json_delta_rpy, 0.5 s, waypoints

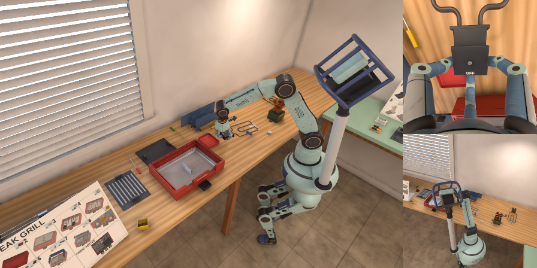R 474 -46 90, -8 -23 -97, -13 97 -22, 40, tips 0 -37 146, 33 21 146, -6 5 142. Base. Camera 471 1176 1103, 9 -76 -64, -99 -15 4

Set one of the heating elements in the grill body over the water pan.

{"arm": {"position": {"x": -11.9, "y": 79.1, "z": 20.0}, "rotation": {"roll": 0.9, "pitch": 1.1, "yaw": 29.3}, "grip": 0.17, "thumb": {"thumb_x": 1.0, "thumb_y": 34.0, "thumb_z": -16.0}, "index": {"index_x": -33.9, "index_y": -36.7, "index_z": -25.2}, "middle": {"middle_x": 5.9, "middle_y": -4.0, "middle_z": -2.9}}, "base": {"forward": 0.1, "left": 0.1, "turn_left": 0.0}}
